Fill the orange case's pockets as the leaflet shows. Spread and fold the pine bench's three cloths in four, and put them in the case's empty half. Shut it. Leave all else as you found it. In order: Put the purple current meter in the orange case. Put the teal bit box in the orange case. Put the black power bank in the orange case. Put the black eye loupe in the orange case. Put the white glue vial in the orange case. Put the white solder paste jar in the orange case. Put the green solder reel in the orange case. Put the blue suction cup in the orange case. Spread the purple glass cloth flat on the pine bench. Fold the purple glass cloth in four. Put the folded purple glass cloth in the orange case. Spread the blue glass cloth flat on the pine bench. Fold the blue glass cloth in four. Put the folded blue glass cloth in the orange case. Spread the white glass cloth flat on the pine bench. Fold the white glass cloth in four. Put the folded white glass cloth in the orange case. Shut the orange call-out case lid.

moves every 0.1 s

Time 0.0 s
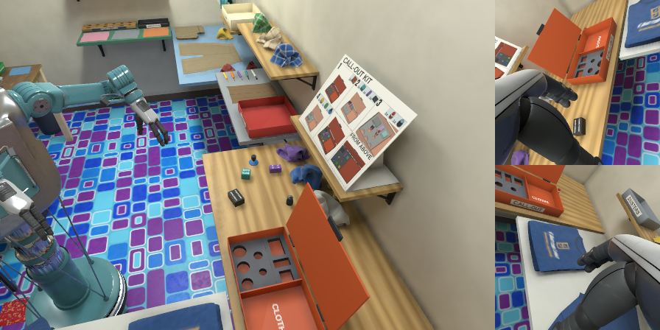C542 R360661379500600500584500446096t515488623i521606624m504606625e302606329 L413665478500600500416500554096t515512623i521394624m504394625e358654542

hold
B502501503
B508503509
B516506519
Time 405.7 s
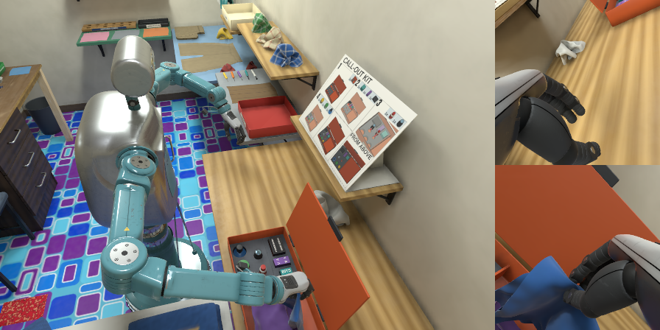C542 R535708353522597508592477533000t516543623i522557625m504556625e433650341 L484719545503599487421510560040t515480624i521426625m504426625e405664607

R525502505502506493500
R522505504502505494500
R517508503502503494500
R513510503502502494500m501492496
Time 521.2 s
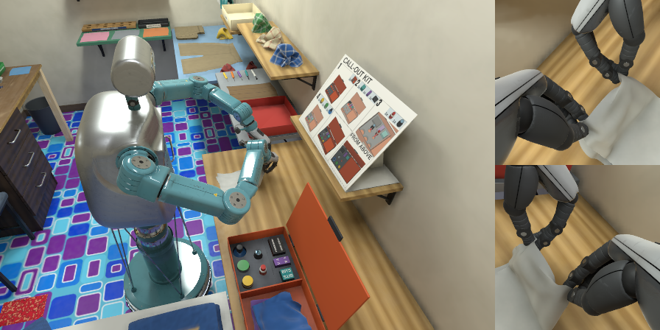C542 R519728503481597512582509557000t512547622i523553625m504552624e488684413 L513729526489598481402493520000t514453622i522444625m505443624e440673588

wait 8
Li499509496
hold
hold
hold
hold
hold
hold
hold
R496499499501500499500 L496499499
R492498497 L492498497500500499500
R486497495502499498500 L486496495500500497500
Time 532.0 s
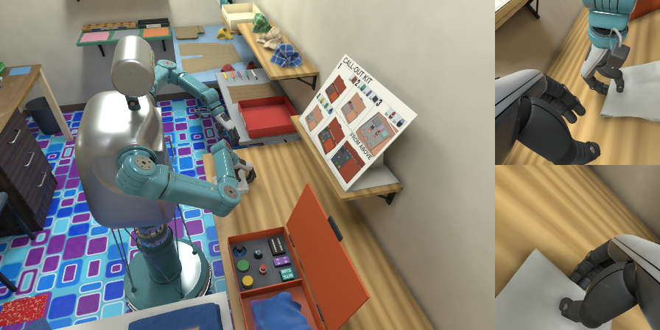C542 R494748508494600500599506515019t516533622i521565624m504569624e479696431 L477719541504599487419511557039t515480624i521426625m504426626e401663608

Rt501513496i500490498m500493499
R499502500i500492498
R499502500t500507498m500495500
Rt500502500i500498500
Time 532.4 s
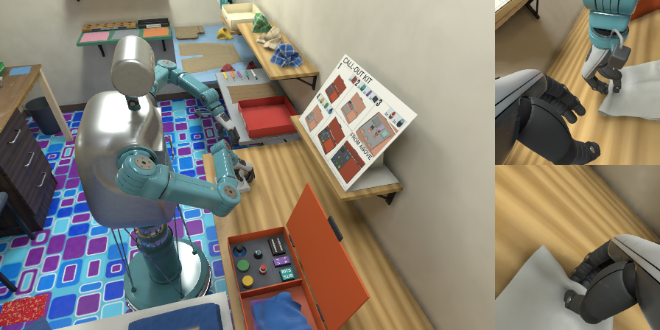C542 R494748508493600499599507515003t516541620i521558623m504562623e479696431 L477719541504599487419511557039t515480624i521426625m504426626e401663608

R499503500t500498502i500500501m500499501
Rt500496502i500501501m500500501
Rt500495502
R499503499t500495502i500502501
Rt500495502m500501501
Rt499493502i500503501
R500503499t499493502i500503501m500502501
Rt500500501i500501500m500500501
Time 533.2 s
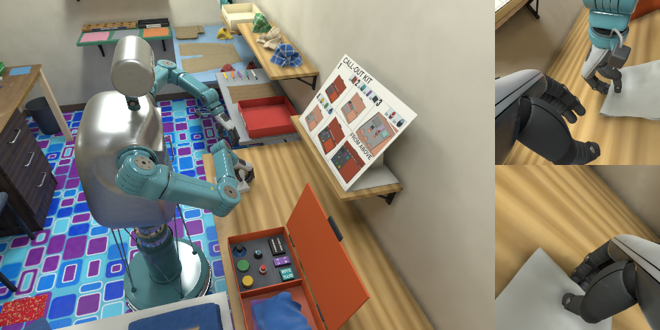C542 R494748508493600500599507515008t516537622i521560624m504561624e479696431 L477719541504599487419511557039t515480624i521426625m504426626e401663608

Rt501507498i500496499m500498499
Rt501512496i500493498m500496499
R500503499t502519492i499488496m500493497
Rt502519492i499488496
Rm500494498
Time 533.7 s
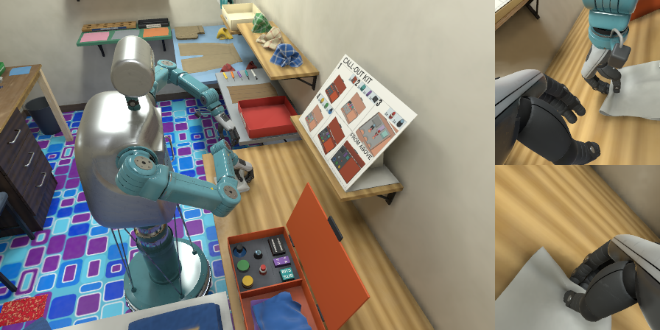C542 R494748508493600500599507515001t515542622i521557624m504558623e479696431 L477719541504599487419511557039t515480624i521426625m504426626e401663608

Rt503519491i499487495
Rt503520491m501494498
Ri499486495m501494498
R500503499t503521491
Ri500485494m500493497
hold
Rt503522490i500484494
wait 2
R500499500m501493497
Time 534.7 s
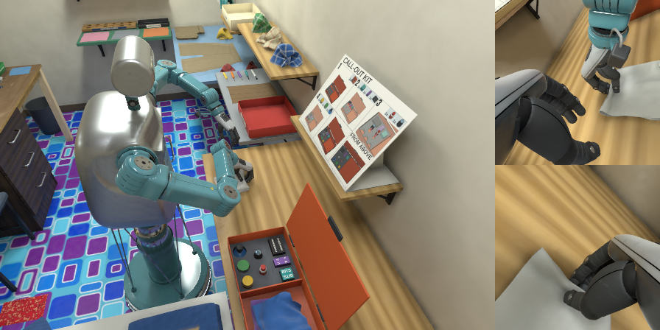C542 R494748508493600500599507515000t515542622i520557625m504557624e479696431 L477719541504599487419511557039t515480624i521426625m504426626e401663608

R500498499
R499494499
R498489498m500493497
R497482498
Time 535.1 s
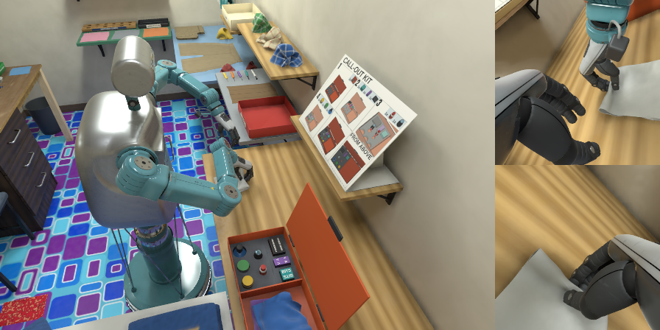C542 R493744507493600499599507515000t515542622i520557625m504556624e479696430 L477719541504599486419511557039t515480624i521426625m504426626e401663608

R496477498t503523490
R495473497i500483493
R495470495m500493497
R496468494500500499500t503523489m500492497e508487499
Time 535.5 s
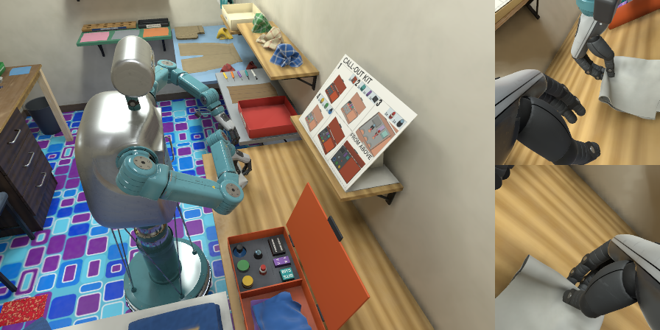C542 R491732506493600500599507515000t516542623i524557625m504556624e482693430 L477719541504599486419511557039t515480624i521426625m504426626e401663608

R496468494500499499500e510484499
R497467493499498499500t502523489e513477499
R497468492499498499500e516469498
R499468491i496483493m501492496e517463495
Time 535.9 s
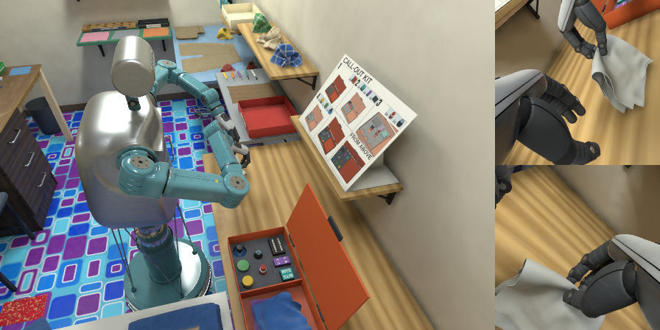C542 R490719503496600499598504518000t516542623i524557625m504556625e487683429 L477719541504599486419511557039t515480624i521426625m504426626e401663608

R501469489500499499500e515462492
R504470486e514461488
R507473483e512460484
R510475480e510459478
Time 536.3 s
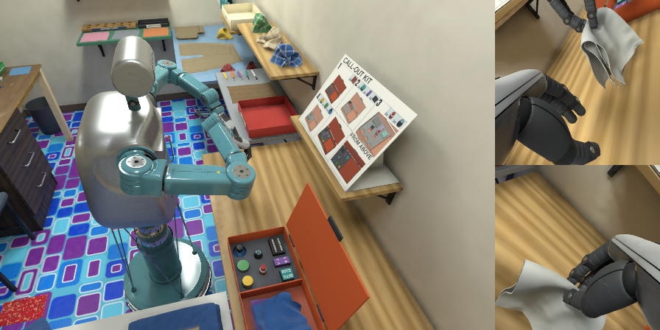C542 R492707496497600499598503518000t516542623i523557625m504556624e493667424 L477719541504599486419511557039t515480624i521426625m504426626e401663608

R511476479e506462477
R511479478e503473475
R512480477
R513482475499499500500
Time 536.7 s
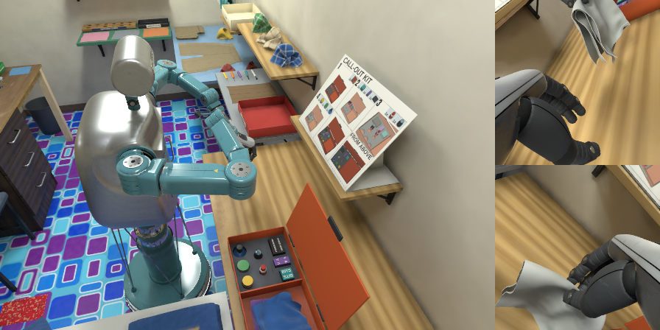C542 R497698487496600499598504518000t516542623i523557625m504556624e494656414 L477719541504599486419511557039t515480624i521426625m504426626e401662607

R513485473499498500500
R512488472500496501500
R511491470500495502500
R511493469499495502500
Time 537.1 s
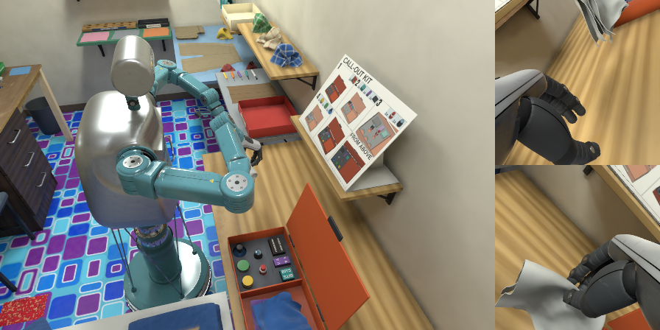C542 R502693475495600499597505524000t516542623i523557625m504556624e493654399 L477719541504599486419511557039t515480624i521426625m504426626e401662608

R511494470499495501500
R510495473499495501500
R508496476499495501500e489495470
R506497482500497501500e491496479
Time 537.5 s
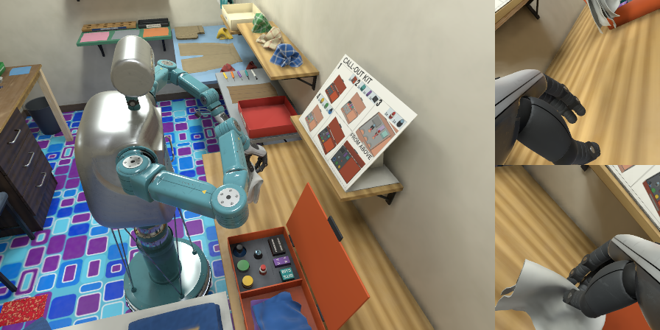C542 R505691464494600497595507531000t516542623i523557625m504556624e488653386 L477719541504599486419511557039t515480624i521426625m504426626e401662608

R504498489
R502500496500499501500
R501500499
hold
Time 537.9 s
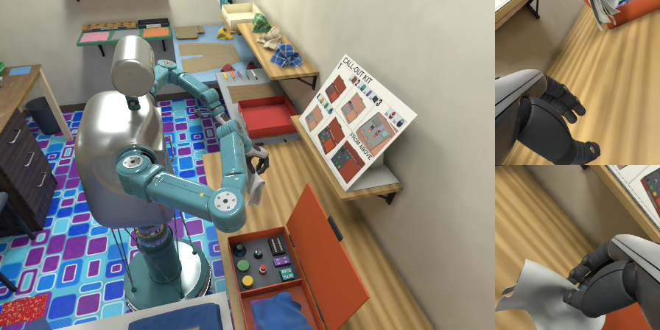C542 R506691462493600497594508532000t516542623i523557625m504556624e487652382 L477719541504599486419511557039t515480624i521426625m504426626e401662608

hold
hold
hold
hold
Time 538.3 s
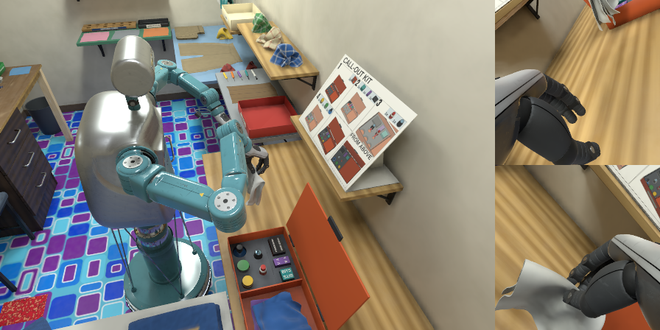C542 R506691462493600497594508532000t516542623i523557625m504556624e487652382 L477719541504599487419511557039t515480624i521426625m504426626e401662608

hold
hold
hold
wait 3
R500499494 L500499501
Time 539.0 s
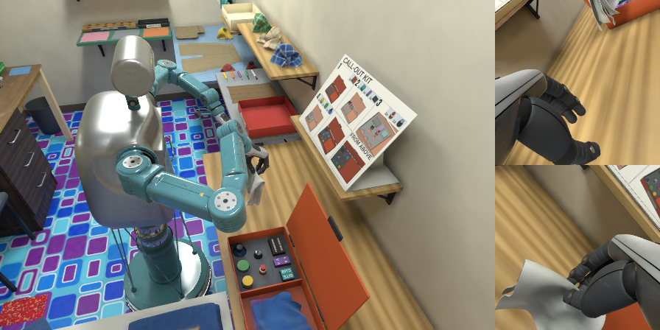C542 R506691462493600497594508532000t516542623i523557625m504556624e487652382 L477719541504599486419511557039t515480624i521426625m504426626e401662608

R500499487 L499499502
R500499476500501500500 L498497503501499500500
R501499466500502500500 L497496503
R501498460 L496496504500499500500
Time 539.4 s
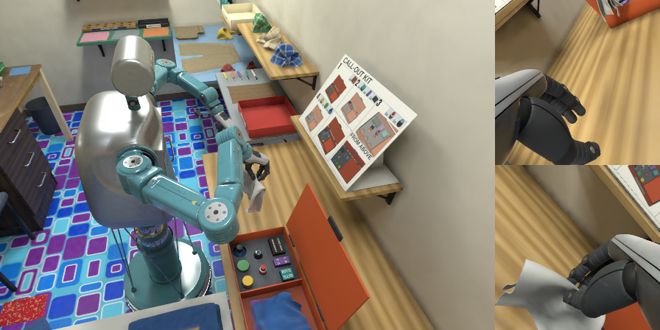C542 R506691451493600498595507530000t516542623i523557625m504556624e482653374 L476718542504599487418510557039t515480624i521426625m504426626e400662608

R501498458500501500500 L496496505
R501498458500501501500 L496496505500499500500
R501498458499502501500 L496495505500499500500
R501498458 L496495505500498500500
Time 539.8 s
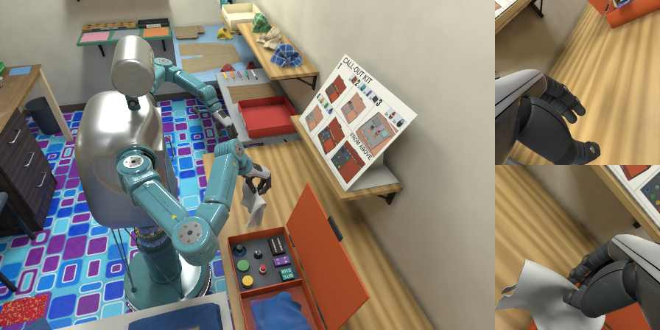C542 R506690433493600497596508528000t516542623i523557625m504556624e469653359 L474716545504599487417511555039t515480624i521426625m504426626e397660608

R501498457500502500500 L496496505
R501498457 L496496505500499500500
R501499458500502501500 L496495504500499500500
R501499458 L496495504
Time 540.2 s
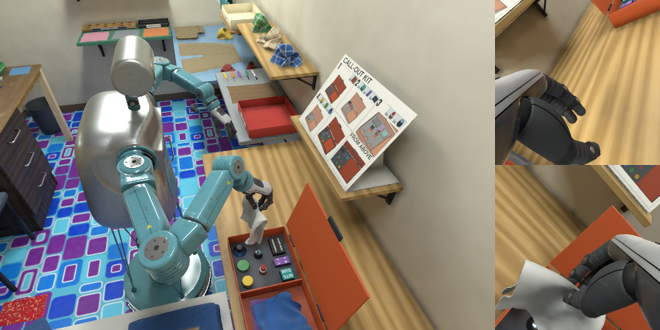C542 R507689415492600498596508526000t516542623i523557625m504556624e453652348 L473714546504599487416511554039t515480624i521426625m504426626e394659608

R500500458499502500500 L496496505500499500500
R499501457499502500500 L497496505500498500500
R499502458500502500500 L497496505
R499503458500502501500e467500491 L496496505
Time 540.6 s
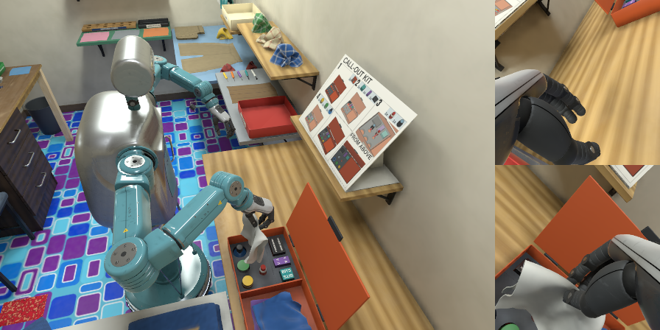C542 R506690398492600498597508524000t516542623i523557625m504556624e437650342 L471712549505599487415511552039t515480624i521426625m504426626e391658609

R498504458500502501500 L496496505500499500500
R498504458500503500500 L496495505
R497505458499503500500 L496495505500499500500
R497505458499502501500 L496496504500499501500
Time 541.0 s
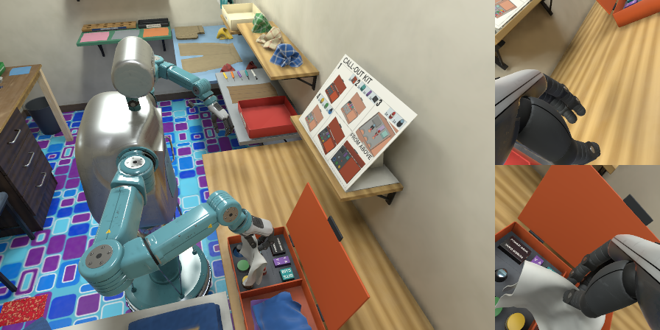C542 R505692380491600498597509520000t516542623i523557625m504556624e424650340 L469711551505599487415511551039t515480624i521426625m504426626e387657609

R497505458500502501500e480502499 L496496505500498501500
R498506458500502500500 L497496505
R497507459499503500500 L496496505500499500500
R497510463 L496496505500499500500
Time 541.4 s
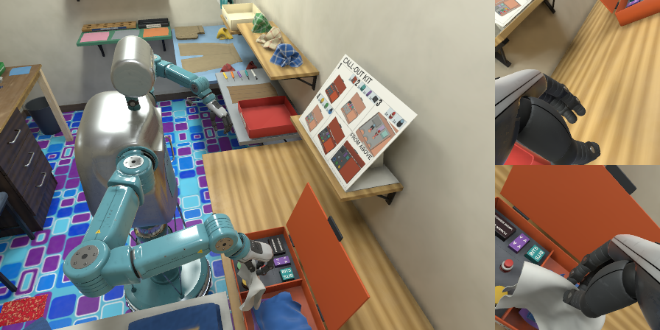C542 R504694363490600498598510517000t516542623i523557625m504556624e416650340 L468709553505599487414510549039t515480624i521426625m504426626e385655608

R498511469 L496495505
R498512474500501500500 L496495504500499500500
R498513478 L496496504500498500500
R498516480500501500500 L496496505
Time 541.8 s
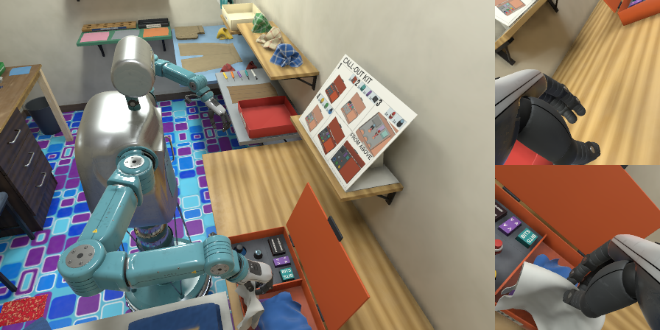C542 R503700352490600498598510516000t516542623i523557625m504556624e413650340 L466707554505599487413510548039t515480624i521426625m504426626e381654608

R499517481 L497496505500499500500
R501517486500501500500 L497495505500499500500
R502516491 L496496505
R503514497 L496496505500499500500
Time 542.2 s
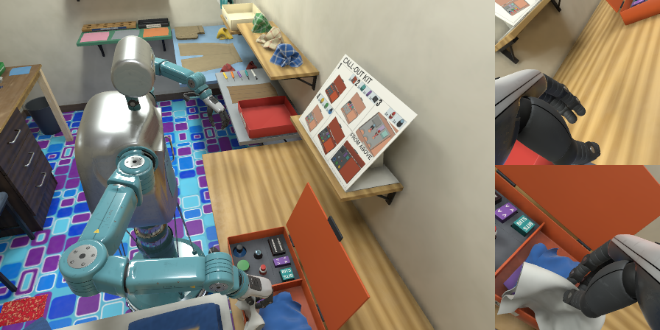C542 R503707347490599499598510515000t516542623i523557625m504556624e413650340 L465705557505599488412511547039t515480624i521426625m504426626e378653608

R504512500 L497497504
R503509501 L498498503
R502505500 L499499501
R501502500 L500499501
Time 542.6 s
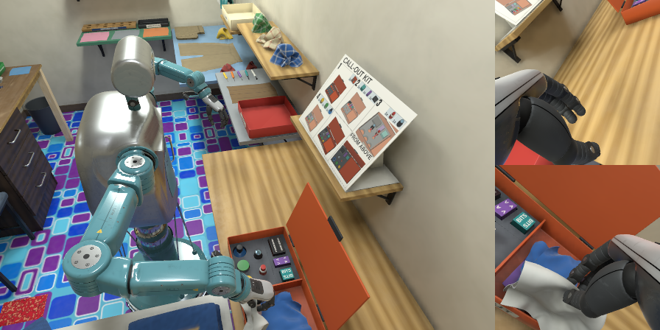C542 R504710347490599499598510515000t516542623i523557625m504556624e415650340 L464704558505599488412511546039t515480624i521426625m504426626e376652607

hold
L500500500500499500500
hold
hold
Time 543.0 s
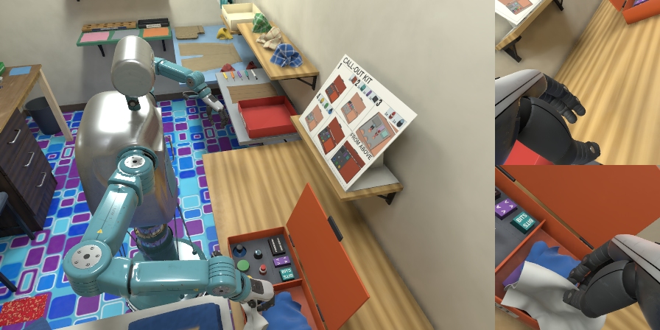C542 R504710347490599499598510515000t516542623i523557625m504556624e415650340 L464704558505599488411511545039t515480624i521426625m504426626e376652607

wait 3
R502501501
R505503501
R510506502
R514508503
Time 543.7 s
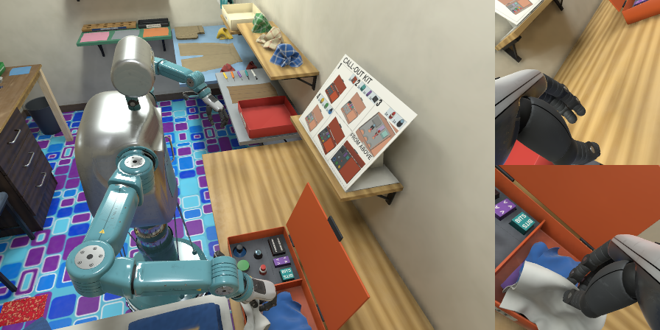C542 R507711348490599499598510515000t516542623i523557625m504556624e417650340 L464704558505599488411511545039t515480624i521426625m504426626e376652607

R516510504
R516511504
R516512504
R516514504
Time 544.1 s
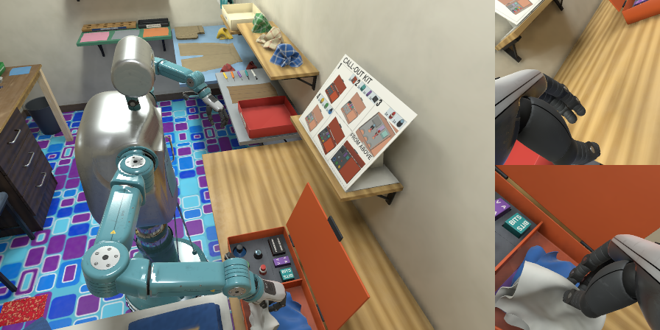C542 R513716349490599499598510515000t516542623i523557625m504556624e424651340 L464704558505599488411511545039t515480624i521426625m504426626e376652607

R516515503
R516515503499500499500
R515515503
R514515504500500498500
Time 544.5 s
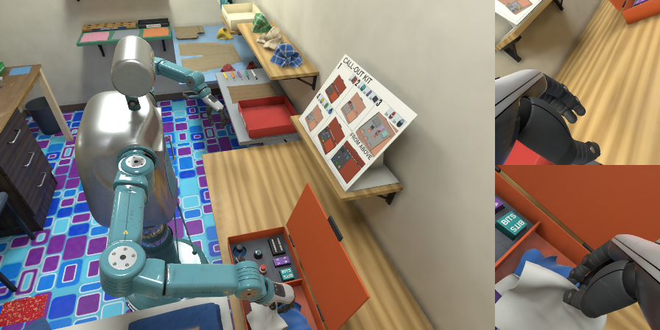C542 R520722351490600498598510515000t516542623i523557625m504556624e432653341 L464704558505599488411511545039t515480624i521426625m504426626e376652607

R514514504
R513514503
R513515503500500498500
R513515503
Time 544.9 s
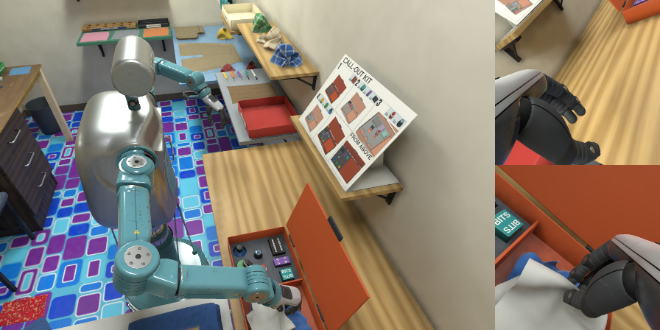C542 R526728352492600499599508515000t516542623i523557625m504556624e438654343 L464704558505599488411511545039t515480624i521426625m504426626e376652607

R512515502500500498500
R511515502
R510514503500500498500
R509513502500500497500
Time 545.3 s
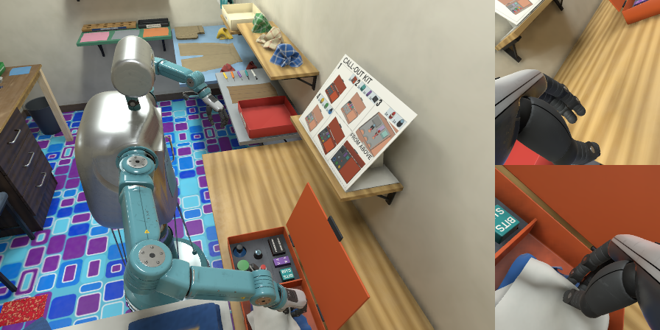C542 R530734353495600499599506515000t516542623i523557625m504556624e444656344 L464704558505599488411511545039t515480624i521426625m504426626e376652607

R508511501
R507511501501500498500
R505510501501500497500
R504509502
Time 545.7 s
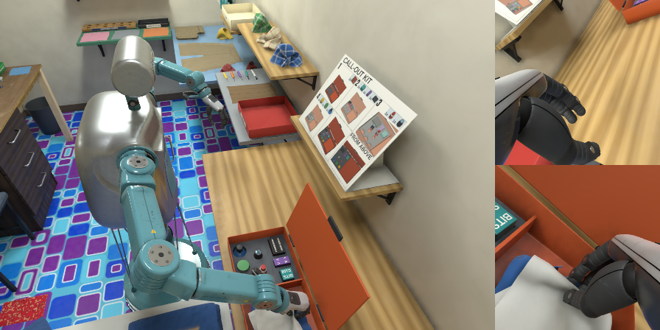C542 R533739354498600500599502515000t516542623i523557625m504556624e447658346 L464704558505599488411511545039t515480624i521426625m504426626e376652607

R503506501500500498500
R503504500
hold
hold
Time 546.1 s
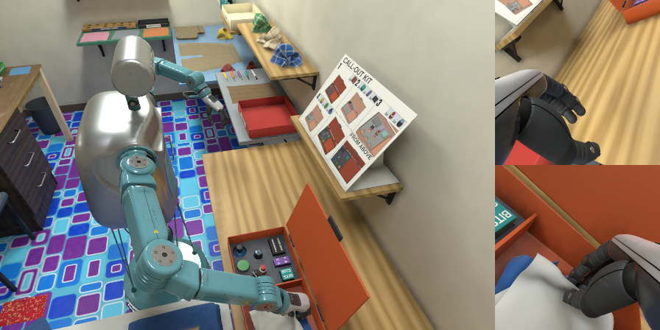C542 R535741354500600500599500515000t516542623i523557625m504556624e448659346 L464704558505599488411511545039t515480624i521426625m504426626e376652607

hold
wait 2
R501500501501501497500t502521490i497484493m501493497
R501500502501501494500t501510496i497491497m500497499
R501500501502500491500t500494500i498502499m500505500
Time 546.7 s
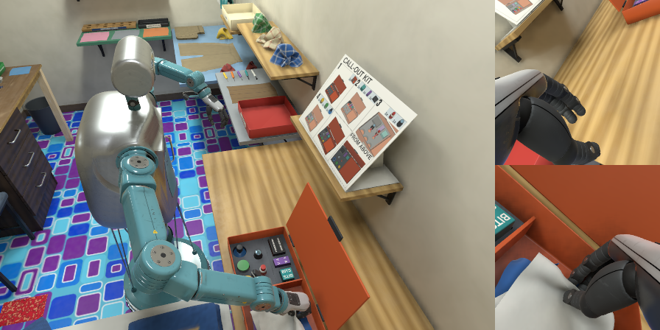C542 R535741355506600501599494515000t516542623i521557625m504556625e447659346 L464704558505599488411511545039t515480624i521426625m504426626e376652607

R502499500502500489500t499492502i499502500m500504501
R503499501502500488500t500486502i500509501m500509501
R503498501502500489500i500508501m500506501
R502498500501500493500t500494500i500505500
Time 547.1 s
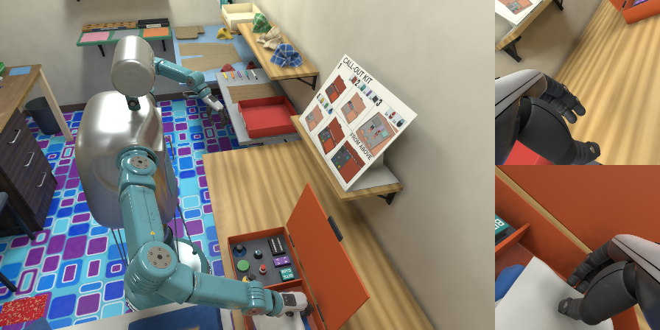C542 R537740355521598503597479514020t515529625i521565626m504564626e445658345 L464704558505599488411511545039t515480624i521426625m504426626e376652607

R501499500t500499500i500501500m500501500
hold
Rt500501500
hold
Re499501500
hold
